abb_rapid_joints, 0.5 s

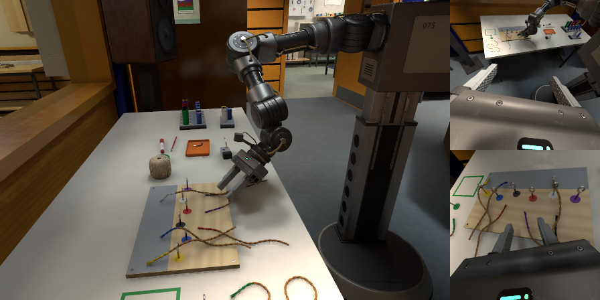R joints 70 78 -109 106 -44 -64 -11, 418 -669 56, 38 -68 -63, -88 -48 -1, 50. L joints 102 32 -74 85 -62 46 -120, 539 59 457, -21 -82 -53, -96 28 -7, 110. Torso joints 775. Camera 1092 -618 492, -91 -7 -42, -6 100 -2
T_ROB_R: MoveAbsJ [70.1,78.4,-108.8,105.7,-44.0,-64.0,-11.3], vmax, fine, tool0;
T_ROB_R: g_MoveTo 50.1;
T_ROB_L: MoveAbsJ [101.5,31.9,-74.1,85.4,-62.0,46.4,-119.6], vmax, fine, tool0;
T_ROB_L: g_MoveTo 110.0;
Set_torso [774.8];

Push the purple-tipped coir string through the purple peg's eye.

T_ROB_R: MoveAbsJ [68.4,77.8,-112.4,100.9,-29.9,-61.0,-22.5], vmax, fine, tool0;
T_ROB_R: g_MoveTo 23.0;
